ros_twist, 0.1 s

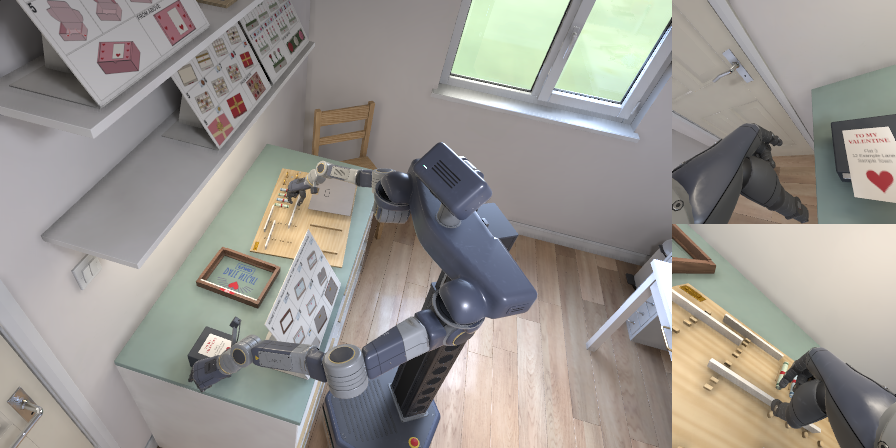R 267 -744 65, 5 -3 -100, 90 -43 6, 9, tips 15 30 125, 16 64 125, 6 44 74, -10 40 66, -22 40 59. L 692 43 143, 1 -14 -99, -100 8 -2, 64, tips 15 7 125, 15 -101 125, 6 -44 74, -9 -40 66, -21 -40 60. Base. Camera 611 697 1422, -25 -66 -70, -96 27 9

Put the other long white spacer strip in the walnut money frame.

right_twist: {linear: {x: -0.004, y: -0.007, z: -0.025}, angular: {x: 0.00, y: 0.00, z: 0.00}}
right_gripper: {position: 0.009}
right_thumb: {thumb_x: 0.000, thumb_y: 0.000, thumb_z: 0.000}
right_index: {index_x: 0.000, index_y: 0.000, index_z: 0.000}
right_middle: {middle_x: 0.000, middle_y: 0.000, middle_z: 0.000}
right_ring: {ring_x: 0.000, ring_y: 0.000, ring_z: 0.000}
right_little: {little_x: 0.000, little_y: 0.000, little_z: 0.000}
left_twist: {linear: {x: 0.000, y: 0.000, z: 0.000}, angular: {x: 0.00, y: 0.00, z: 0.00}}
left_gripper: {position: 0.064}
left_thumb: {thumb_x: 0.000, thumb_y: 0.000, thumb_z: 0.000}
left_index: {index_x: 0.000, index_y: 0.000, index_z: 0.000}
left_middle: {middle_x: 0.000, middle_y: 0.000, middle_z: 0.000}
left_ring: {ring_x: 0.000, ring_y: 0.000, ring_z: 0.000}
left_little: {little_x: 0.000, little_y: 0.000, little_z: 0.000}
cmd_vel: {linear: {x: 0.000, y: 0.000}, angular: {z: 0.00}}
